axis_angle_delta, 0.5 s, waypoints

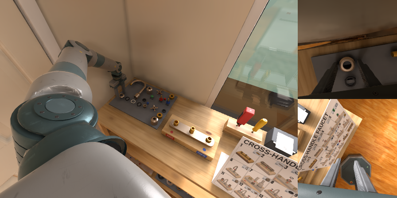R 464 -275 407, 0 0 -100, -82 -58 0, 40. L 454 755 32, 0 0 -100, 97 25 0, 59. Base. Head 47 48. Camera 109 60 815, 45 49 -75, 73 -68 0

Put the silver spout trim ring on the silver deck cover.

right position: -0.1 0.0 0.0; rotation: 0.77 -0.63 -0.07 0.1
left position: 0.0 -0.1 -0.3; gripper: 5.1
base: 0.0 0.0 0.0
